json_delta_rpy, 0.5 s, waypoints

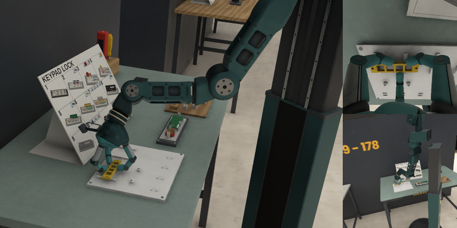R 472 -232 17, 0 0 -100, -99 -14 0, 31, tips 0 -23 135, 20 11 135, -23 13 136. Base. Camera 1160 766 744, -62 -68 -40, -76 64 9

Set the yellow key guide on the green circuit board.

{"arm": {"position": {"x": -48.7, "y": -19.4, "z": 28.4}, "rotation": {"roll": 0.2, "pitch": 0.3, "yaw": 1.5}, "grip": 0.11, "thumb": {"thumb_x": 0.0, "thumb_y": 2.5, "thumb_z": -1.8}, "index": {"index_x": -4.2, "index_y": -2.5, "index_z": -2.7}, "middle": {"middle_x": 6.4, "middle_y": -3.7, "middle_z": -3.1}}, "base": {"forward": -0.2, "left": 0.0, "turn_left": 0.0}}
